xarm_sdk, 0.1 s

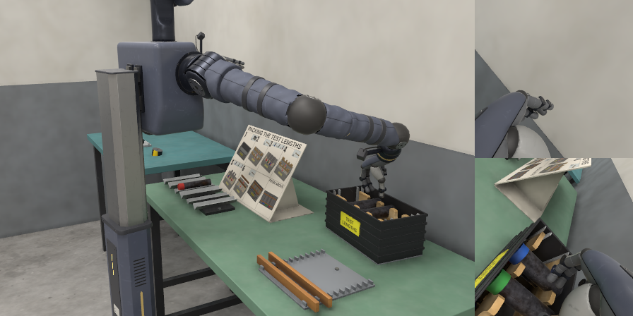R 490 -491 172, 21 -6 -98, 26 97 -1, 42, tips 15 19 124, 24 75 125, 6 75 125, -10 40 66, -21 39 59. L 549 285 510, 68 -69 -24, -72 -70 -1, 96, tips 15 12 123, 21 -106 124, 4 -106 125, -13 -107 122, -28 -104 102. Base. Camera -630 -1321 637, 57 78 -26, 81 -59 -1
right.set_servo_cartesian([490.4, -491.2, 172.2, -179.6, 12.4, 164.9])
right.set_gripper_position(369)
right.move_thumb(15.0, 18.6, 124.3)
right.move_index(23.7, 75.1, 125.2)
right.move_middle(6.1, 75.4, 125.3)
right.move_ring(-9.9, 40.3, 66.1)
right.move_little(-21.3, 38.7, 59.2)
left.set_servo_cartesian([549.1, 285.0, 509.7, -178.4, -76.0, -47.4])
left.set_gripper_position(850)
left.move_thumb(15.0, 12.0, 123.1)
left.move_index(21.1, -105.6, 124.2)
left.move_middle(4.0, -106.2, 125.3)
left.move_ring(-12.6, -106.9, 121.5)
left.move_little(-28.1, -104.4, 102.2)
base.move(0.0, 0.0, 0.0)

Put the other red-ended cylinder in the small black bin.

right.set_servo_cartesian([490.5, -491.3, 233.1, -179.8, 12.3, 164.9])
right.set_gripper_position(319)
right.move_thumb(15.0, 24.6, 123.3)
right.move_index(23.7, 72.1, 125.2)
right.move_middle(6.1, 72.4, 124.3)
right.move_ring(-9.8, 40.4, 65.7)
right.move_little(-21.0, 38.9, 58.5)
left.set_servo_cartesian([549.2, 285.3, 510.0, -178.5, -76.0, -47.3])
